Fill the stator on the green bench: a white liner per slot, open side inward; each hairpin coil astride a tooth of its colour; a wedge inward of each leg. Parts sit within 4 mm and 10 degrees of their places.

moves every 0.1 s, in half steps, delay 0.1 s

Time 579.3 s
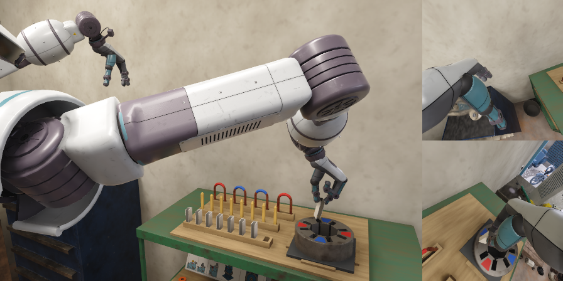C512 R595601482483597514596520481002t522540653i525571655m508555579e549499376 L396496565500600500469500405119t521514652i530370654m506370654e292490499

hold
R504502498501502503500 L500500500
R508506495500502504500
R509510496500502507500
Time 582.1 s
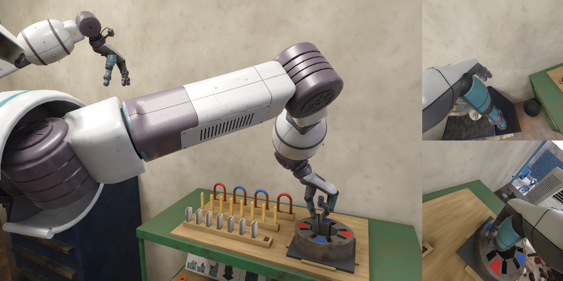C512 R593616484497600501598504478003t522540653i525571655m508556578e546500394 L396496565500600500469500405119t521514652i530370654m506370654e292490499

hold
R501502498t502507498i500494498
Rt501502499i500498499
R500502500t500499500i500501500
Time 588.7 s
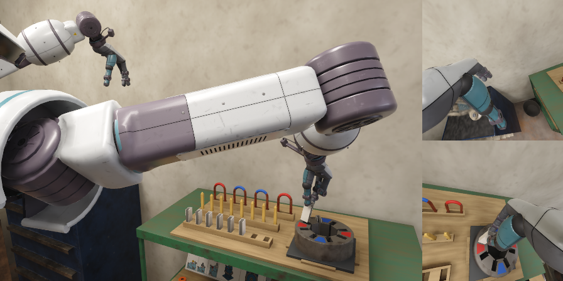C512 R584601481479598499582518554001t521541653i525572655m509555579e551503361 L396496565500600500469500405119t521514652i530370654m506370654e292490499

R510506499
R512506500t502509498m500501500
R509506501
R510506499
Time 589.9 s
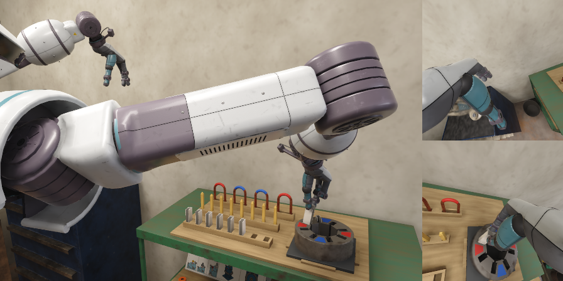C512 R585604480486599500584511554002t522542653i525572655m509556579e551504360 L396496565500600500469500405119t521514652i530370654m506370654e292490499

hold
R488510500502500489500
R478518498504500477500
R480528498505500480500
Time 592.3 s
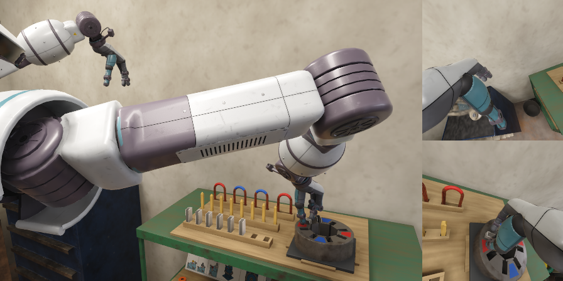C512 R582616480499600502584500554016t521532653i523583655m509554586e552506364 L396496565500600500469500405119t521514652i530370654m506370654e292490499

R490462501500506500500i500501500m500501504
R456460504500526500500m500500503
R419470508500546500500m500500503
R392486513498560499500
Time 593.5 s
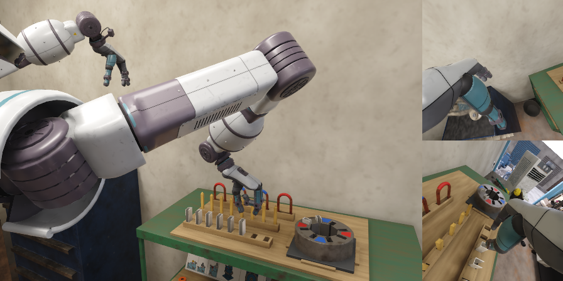C512 R526611485501600502585500448016t521532653i523584655m509554593e536492412 L396496565500600500469500405119t521514652i530370654m506370654e292490499

R483524501
R498516499
R501506498
hold
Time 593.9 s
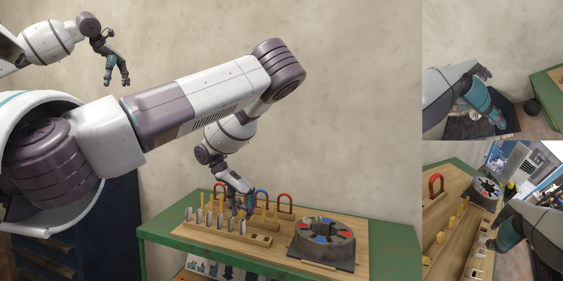C512 R524614485500600501583500444016t521532653i523584655m509554593e535494416 L397496565500600500469500405119t521514652i530370654m506370654e292490499

hold
hold
hold
R504518505t500502500i500497500
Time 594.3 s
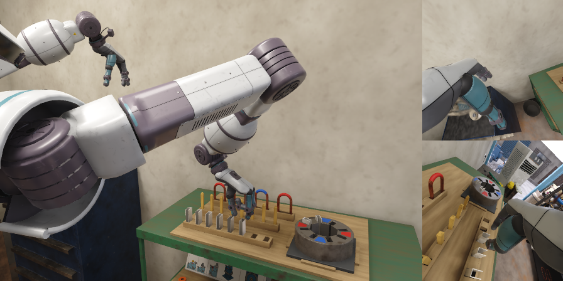C512 R523614485500600501583500444016t521532653i523584655m509554593e535494416 L396496565500600500469500405119t521514652i530370654m506370654e292490499

R507532509t500505500i500494500
R503534507t500505500
R501524505t500505500i501494500
Rt500504500i501494500
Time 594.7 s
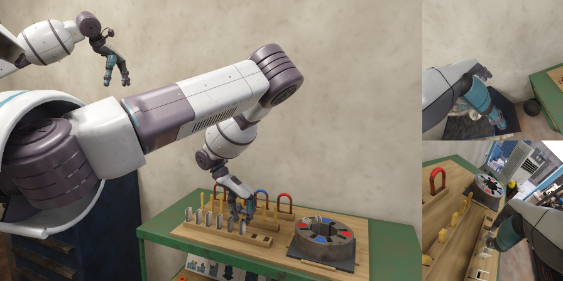C512 R524620487500600501583500444008t521537653i523578655m509554593e534497419 L397496565500600500469500405119t521514652i530370654m506370654e292490499

Rt500504500i501494500
Rt500504500i501494500
Rt500505500i501494500
Rt500502499i500497499
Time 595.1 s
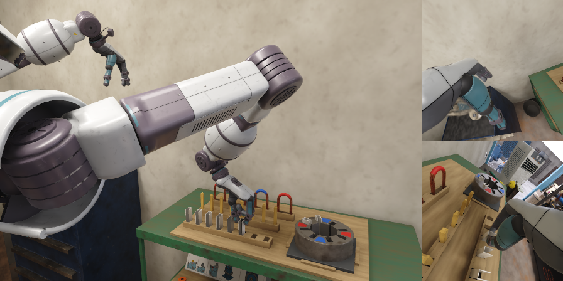C512 R524620486500600501583500444002t522540654i524572656m509554593e534497419 L396496565500600500469500405119t521514652i530370654m506370654e292490499

R500496500t500506498i500494497m500500497
R500478500t500509497i501491496m500499496
R504456500502502501500t501509497
R524436495502504501500t501509497i501491497m500500496
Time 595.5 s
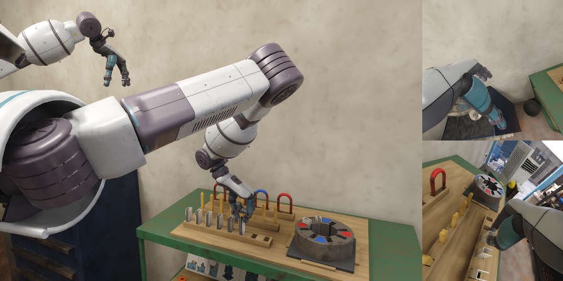C512 R525616487500600502582501443001t521541653i524572655m509554589e535495417 L397496566500600500469500405119t521514652i530370654m506370654e292490499

R547432491504506500500m500500496
R580444487506512501500t501509498m500500496
R608462483506516501500m500500496e533502424
R623470480508518502500e534516427
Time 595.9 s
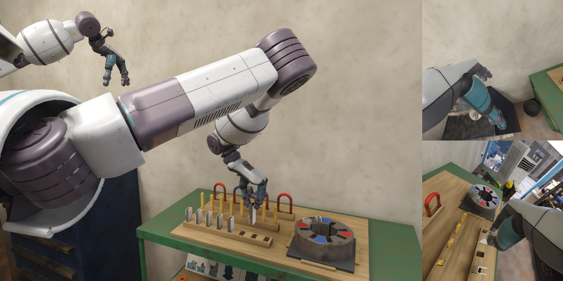C512 R540603484499600506578504437001t521541653i524572655m509554585e540492403 L396496565500600500469500405119t521514652i530370654m506370654e292490499

R625472481509518501500m500500496 Le498492496
R621472481509516501500
R620470483511516502500m500500497
R619480480511518502500
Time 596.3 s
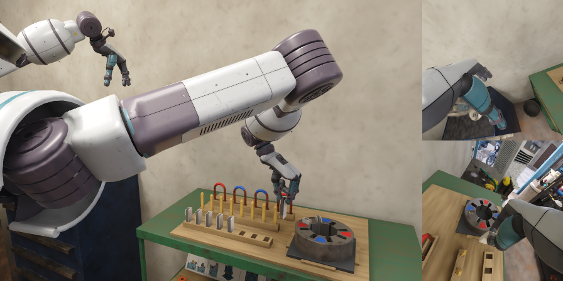C512 R567597481498599513569511428001t521541653i524572655m509554581e545494390 L397495565500600500469500405119t521514652i530370654m506370654e292489498

R623488480509518501500m500501498
R624494483508518502500
R620500483508516502500
R600510485509514501500
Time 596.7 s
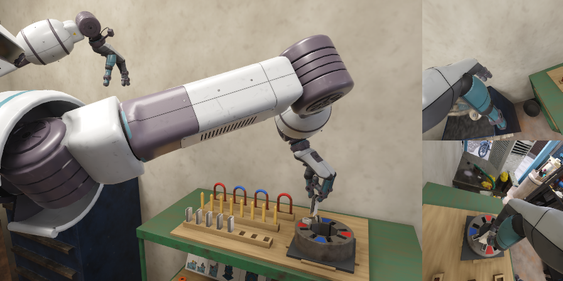C512 R594596477497598519558518421001t521541653i524572655m509555579e547499386 L397496565500600500469500405119t521514652i530370654m506370654e292489498

R574520488507510500500e506526501
R541526494503506499500e503522507
R512528500
R498516503
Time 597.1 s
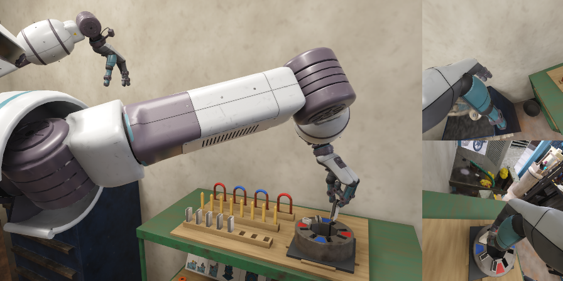C512 R604600475497597522554521418001t521541653i524572655m509555579e548503387 L397495565500600500469500405119t521514652i530370654m506370654e292489498

hold
hold
hold
hold
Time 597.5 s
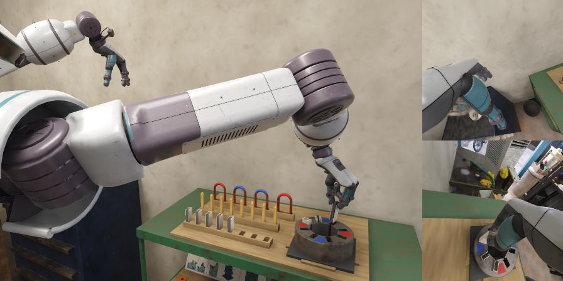C512 R604601475497597522554520418001t521541653i524572655m509555579e548503387 L396496565500600500469500405119t521514652i530370654m506370654e292489498

hold
hold
R501504498502500501500
R500508496505500503500
R501508491505500503500
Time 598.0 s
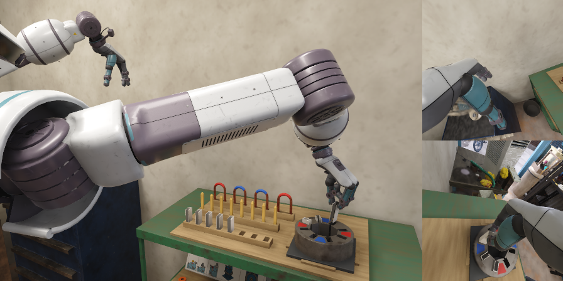C512 R604602475497597523554521418001t521541653i524572655m509555579e549504386 L396496565500600500469500405119t521514652i530370654m506370654e292489498

R501506491
R501508491
R499508490
R499506497497500501500
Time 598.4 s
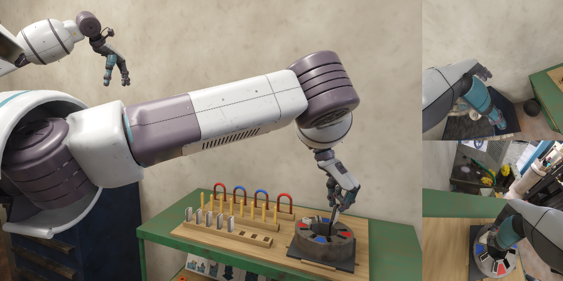C512 R604604473496597525554523419001t521541653i524572655m509555579e549505383 L396496565500600500469500405119t521514652i530370654m506370654e292489498

R499502506491500499500
R499502513487500499500
R498504515488500497500
R498504511489500498500t502509498m500501500
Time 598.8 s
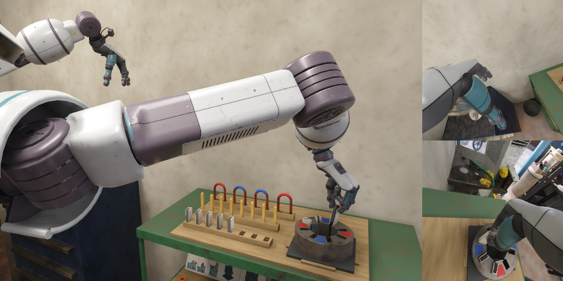C512 R604604474496598519554518418001t521541653i524572655m509555579e548504391 L396496565500600500469500405119t521514652i530370654m506370654e292489498

R500500504
hold
hold
hold
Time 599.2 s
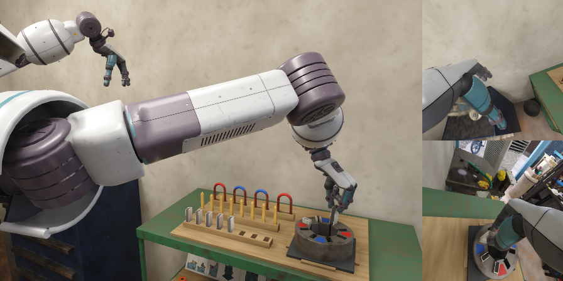C512 R604604475497599515554515417002t522541653i524572655m509556579e547504393 L396496565500600500469500405119t521514652i530370654m506370654e292489498

hold
R500510512488500497500
R497518521477500496500
R496530523481500496500
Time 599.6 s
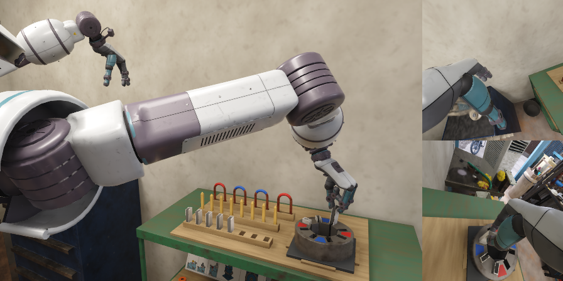C512 R604606476498599510554510416002t522541653i524572655m509556579e545505401 L396495565500600500469500405119t521514652i530370654m506370654e292489498

R499538513489500498500
R501540503
R499536497498500499500
R499526497
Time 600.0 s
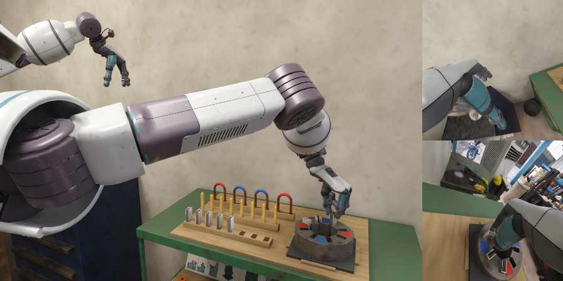C512 R604615478499600502554502416002t522541653i524572655m509556579e543510408 L397496565500600500469500405119t521514652i530370654m506370654e292489498

R500514500
R499506502
hold
hold
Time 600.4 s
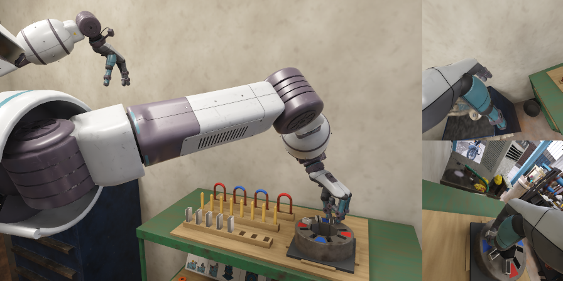C512 R603617478499600502554502416002t522541653i524572655m509556579e543511409 L396496565500600500469500405119t521514652i530370654m506370654e292489498

hold
hold
hold
Rt501505499i501496499
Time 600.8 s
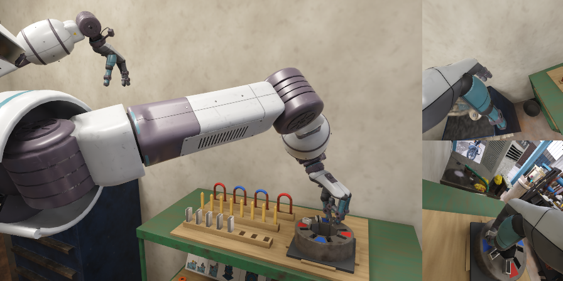C512 R603617478499600502554502416002t522541653i524572655m509556579e543511409 L396496565500600500469500405119t521514652i530370654m506370654e292489498

R500502500t499500500i500499500
Rt500499500i500501500
hold
Rt501499500i500501500
Ri500501500
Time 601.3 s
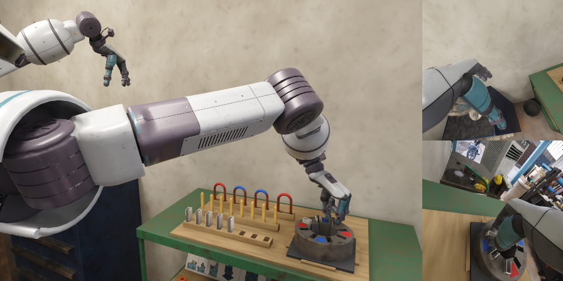C512 R603617478499600502554502416005t522539653i524574655m509556579e543511409 L396496565500600500469500405119t521514652i530370654m506370654e292489498

Rt500495500i499505500m500500501
Rt500492500i499509500m500501504
Ri499509500m500498508
R500494500t500497500m500496507
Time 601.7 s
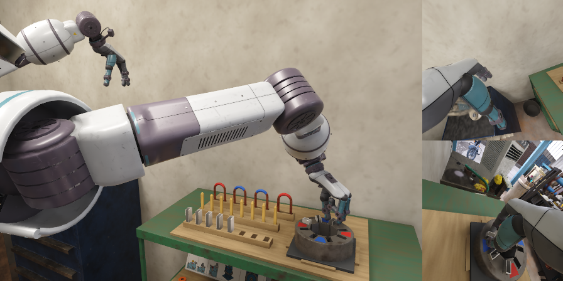C512 R603617478499600502554502416014t522534653i523580655m509556581e543511409 L396496565500600500469500405119t521514652i530370654m506370654e292489498

R497476501m500499507
R489458503500498500500m499500506
R451458508500494500500m499502504
R409472511500488500500m500500503
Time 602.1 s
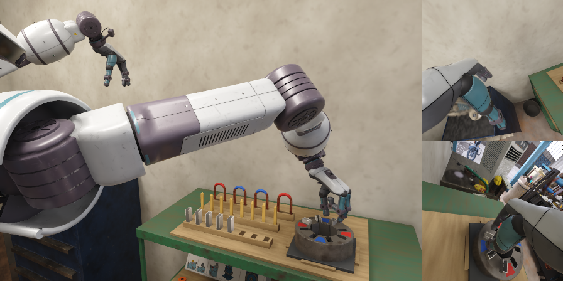C512 R601611478499600502555502416016t522532653i523584655m509554591e543506406 L397496565500600500469500405119t521514652i530370654m506370654e292489498

R386486516500484500500m500500502
R377498520500484500500e497474489
R374504520500484500500
R374506520499484502500
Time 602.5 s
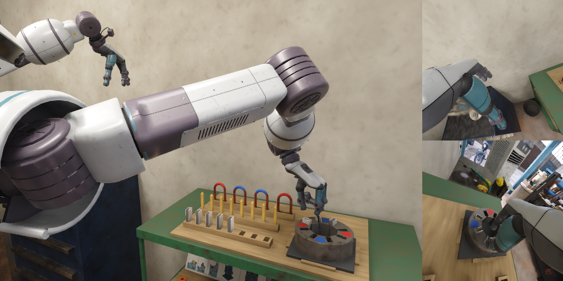C512 R576608482500600503564502423016t522532653i523584655m508554593e542499403 L396496565500600500469500405119t521514652i530370654m506370654e292489498

R374504520499484502500
R372504519499484502500
R370504518497484501500
R372504519497484501500e476490544
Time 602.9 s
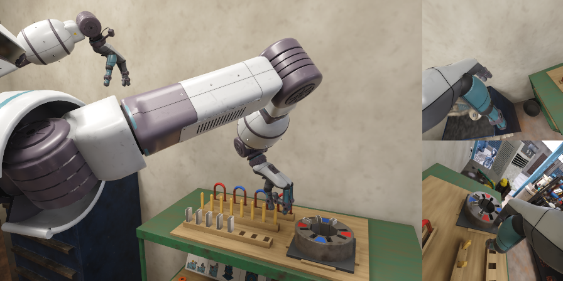C512 R546609486501600502574501433016t522532653i523584655m508554593e538494410 L397496565500600500469500405119t521514652i530370654m506370654e292489498

R374504520499484502500
R378506518499486502500
R390508516499488502500
R411510512499488502500
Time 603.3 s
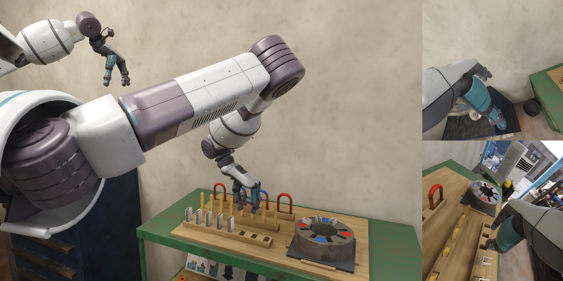C512 R523610489501600501580500440016t522532653i523584655m508554593e531491420 L397496565500600500469500405119t521514652i530370654m506370654e292489498

R449518507
R482522503
R497518501
R502506501
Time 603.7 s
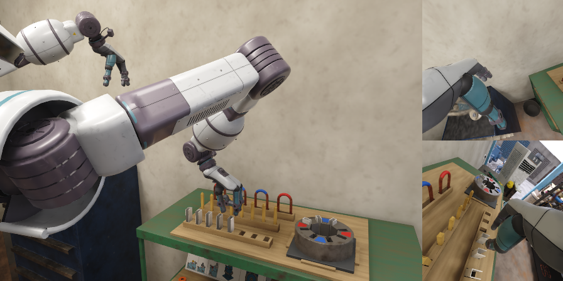C512 R513614491501600501582500443016t522532653i523584655m508554593e529493425 L396496565500600500469500405119t521514652i530370654m506370654e292489498

hold
hold
hold
hold
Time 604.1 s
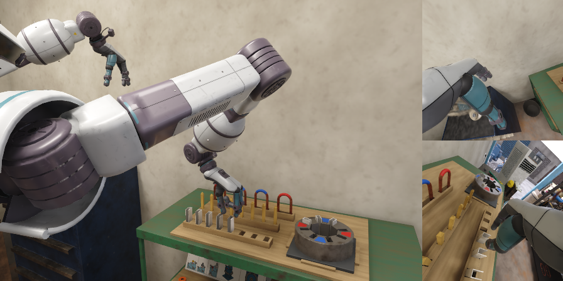C512 R513614491500600501582500443016t522532653i523584655m508554593e529493425 L396496565500600500469500405119t521514652i530370654m506370654e292489498

R504518505t500502500i500498500
R507532509t499506500i500494500
R504532505500498500500e501522510
R501522503t500505500i501494500e505520503
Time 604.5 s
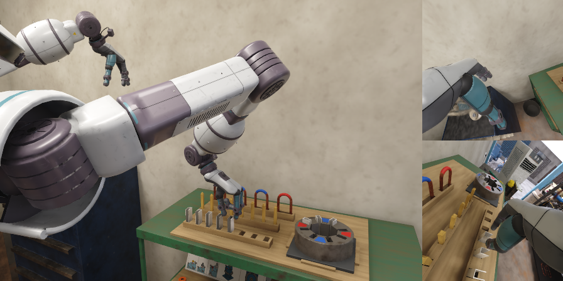C512 R514619492500600501583500444009t521537653i523579655m508554593e529496427 L397496565500600500469500405119t521514652i530370654m506370654e292489498

R500512500t500505500i501494500e501508503
Rt500505500i501494500e500500500
Rt500505500i500494500
Rt500501500i500498500
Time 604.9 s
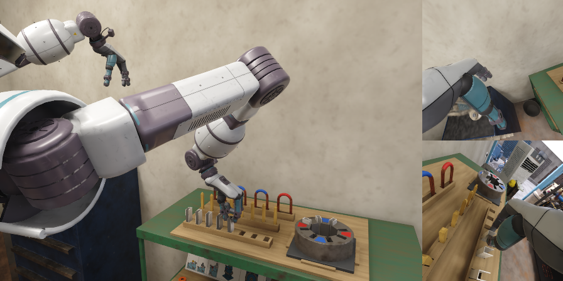C512 R514620492500600501583501444003t521541654i524574655m508554593e529497427 L396495565500600500469500405119t521514652i530370654m506370654e292489498

R500500500t501504498i501496498m500500499
R502494501t501508497i501493497m500500496
R500474500t501510497i501491497
R503452499500498500500m500500496
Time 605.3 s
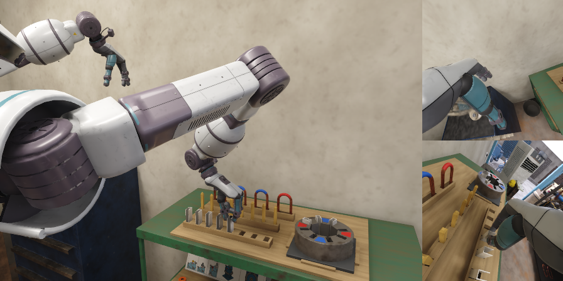C512 R514620492500600501583500444001t521542653i524573655m508554591e529496426 L397496566500600500469500405119t521514652i530370654m506370654e292489498

R517438491500480500500m500500496e519470453
R534440483497458501500m500500496e541488424
R550458474496440500500m500500496e553502403
R562480470493428500500
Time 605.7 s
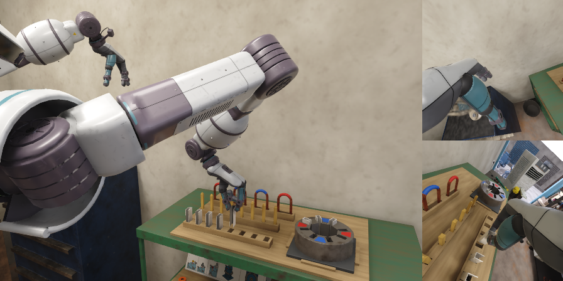C512 R520606489500600499595500469001t521542653i524573655m508554585e536492412 L396496565500600500469500405119t521514652i530370654m506370654e292489498

R565488469495422501500m500500496
R564488471495422501500
R561488469493422503500m500500496
R562488470495422504500
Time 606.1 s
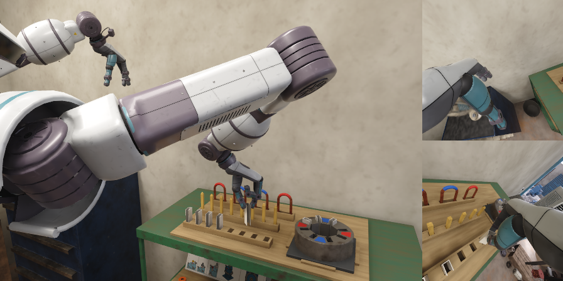C512 R533604483501600495598500519001t521542653i524573655m508554582e546493385 L397496565500600500469500405119t521514652i530370654m506370654e292489498

R562490470495424504500m500501498
R561492469495428504500
R556492473496434507500
R551492477496438507500
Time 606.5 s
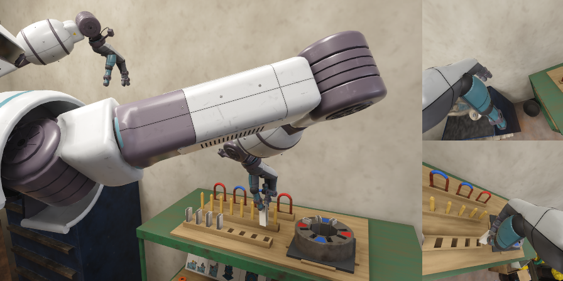C512 R546602476502600490573505568001t521542653i524573655m509555579e551504356 L397496565500600500469500405119t521514652i530370654m506370654e292489498

R548492478496442507500
R548492478496444507500e501574428
R547492479496444507500e499566446
R547492479496444507500e499546467
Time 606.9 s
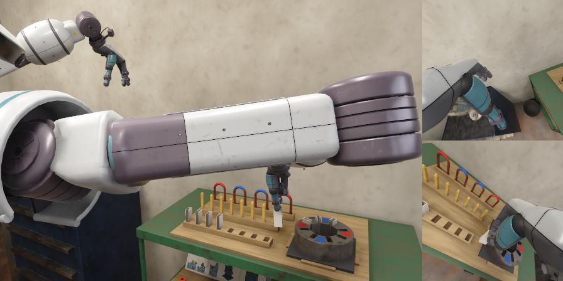C512 R556600472502599488537511592001t521542653i524573655m509555579e552519341 L396496565500600500469500405119t521514652i530370654m506370654e292489498

R546492478493444508500e499522486
R546494478493446508500e501498503
R546492478493444508500e501480517
R548488478492442509500e505464531
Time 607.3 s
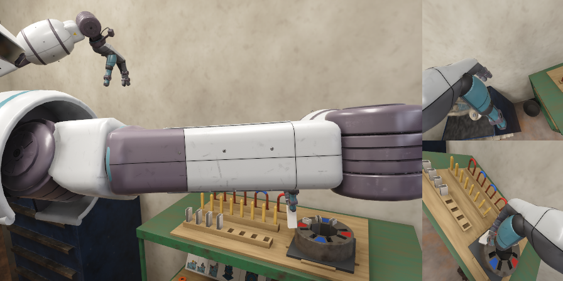C512 R566598467502599485496515599001t521542653i524573655m509555579e552520340 L397496565500600500469500405119t521514652i530370654m506370654e292489498

R549492476492442509500
R547500479494444510500
R541512482494448510500
R525522489494466506500
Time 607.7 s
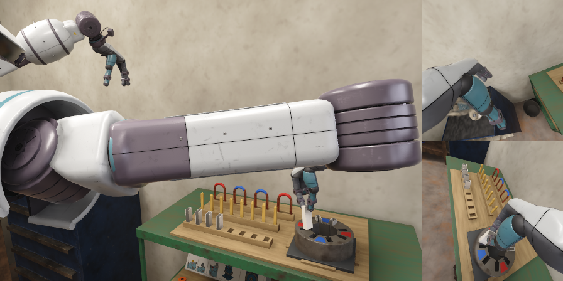C512 R576597462502598483455517588001t521542653i524573655m509555579e552513350 L396496565500600500469500405119t521514652i530370654m506370654e292489498

R508528498
R500520500
hold
hold
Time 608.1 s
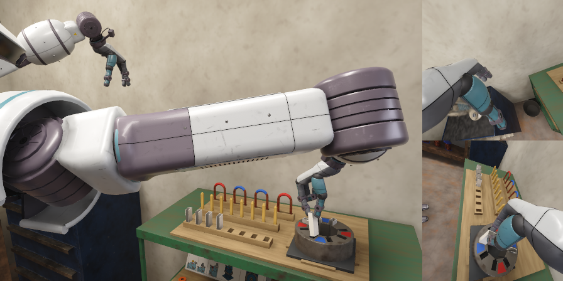C512 R578602461503598481446517582001t521542653i524573655m509555579e553512354 L396496566500600500469500405119t521514652i530370654m506370654e292489498

hold
hold
hold
hold
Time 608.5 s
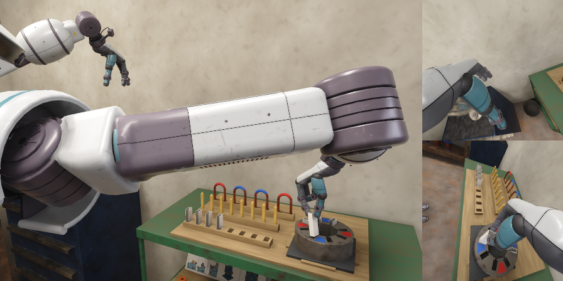C512 R578601461503598481446518582001t521542653i524573655m509555579e553512354 L396496565500600500469500405119t521514652i530370654m506370654e292489498

R501502503499500502500
R501506505499500506500
R502508508
R502510508
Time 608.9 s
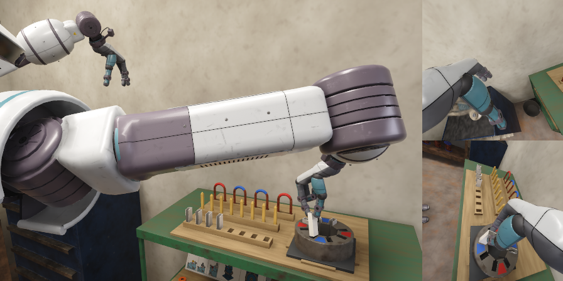C512 R578602462500598480446517582001t521542653i524573655m509555579e553511357 L396495565500600500469500405119t521514652i530370654m506370654e292489498

R501506510
R501506510
R501504503503500502500
R501504494508500502500
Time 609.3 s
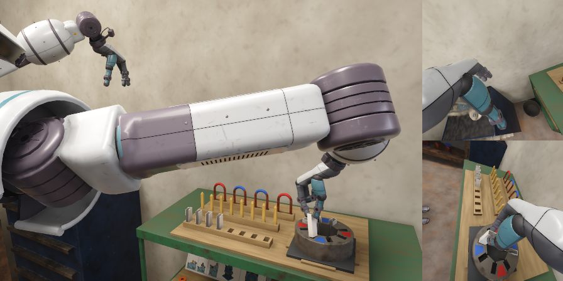C512 R579604464500598480445517582001t521542653i524573655m509555579e553511359 L396496565500600500469500405119t521514652i530370654m506370654e292489498

R501504487512502503500
R502502485513502501500
R502502489511500502500
R500502496
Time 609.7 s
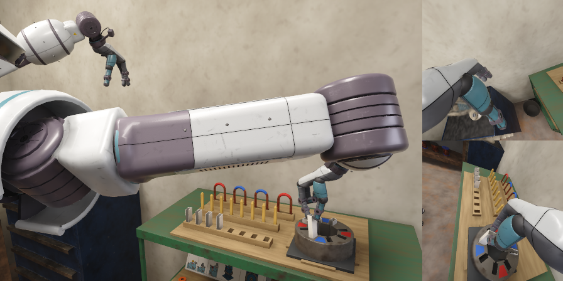C512 R579604462499599488446509584001t521542653i524573655m509555579e553516351 L397496565500600500469500405119t521514652i530370654m506370654e292489498

hold
hold
R500502500
R503508488511500502500
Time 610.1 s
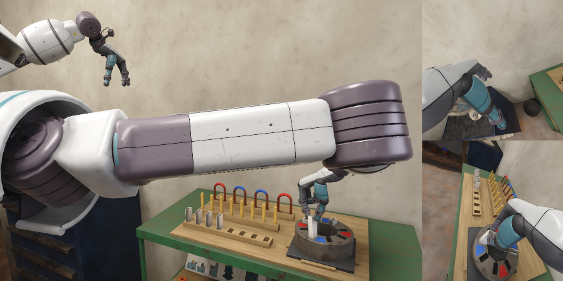C512 R579605462498599490446508584001t521542653i524573655m509555579e553516351 L396496566500600500469500405119t521514652i530370654m506370654e292489498

R503518479521500503500
R503530479521500503500
R502536489512500503500
R499540497
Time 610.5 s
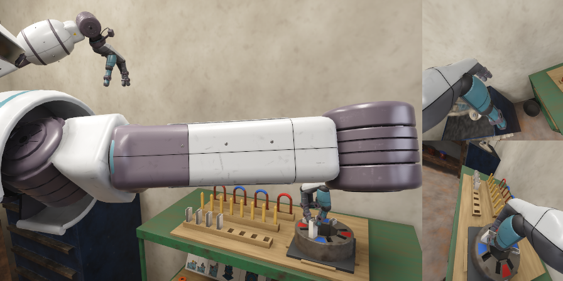C512 R579609459496600502446496584001t521542653i524573655m509555579e552524343 L397495565500600500469500405119t521514652i530370654m506370654e292489498

R498540503
R498528503
R500514500
hold
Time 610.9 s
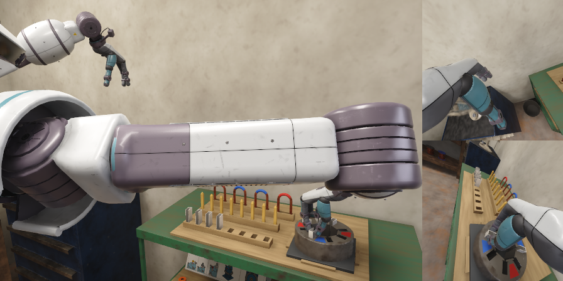C512 R579616459496600502446496584001t521542653i524572655m509555579e553523345 L396496566500600500469500405119t521514652i530370654m506370654e292489498

hold
hold
hold
R499502502t501506498i501493498
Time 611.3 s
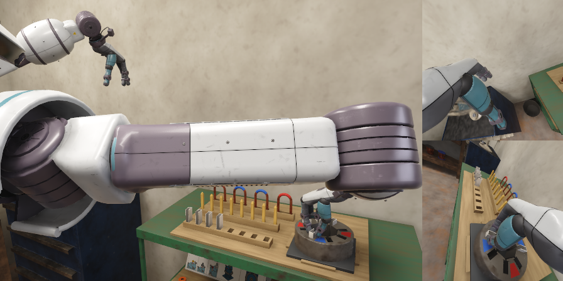C512 R579616459496600502446496584001t521542653i524573655m509555579e553523345 L396496565500600500469500405119t521514652i530370654m506370654e292489498

R500502500t500502499i500498499
Rt500499500i500501500
hold
Rt500499500i500501500
